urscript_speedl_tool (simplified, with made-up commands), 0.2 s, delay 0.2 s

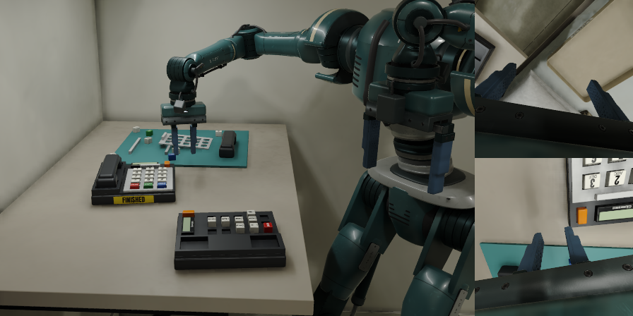R -134 428 1353, 1 100 -1, -97 1 -23, 34. L 234 259 726, 0 100 0, 53 0 -85, 110. Base. Camera 497, 0 32 95, 100 -1 0

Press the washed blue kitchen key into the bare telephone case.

right: speedl(in_tool([-0.165, 0.035, 0.045, 0.01, -0.01, -0.03]), a=5)
right: rq_move(177)
left: speedl(in_tool([0.000, 0.000, 0.000, 0.00, 0.00, 0.00]), a=5)
left: rq_move(0)
set_base([0.000, 0.000, 0.00])
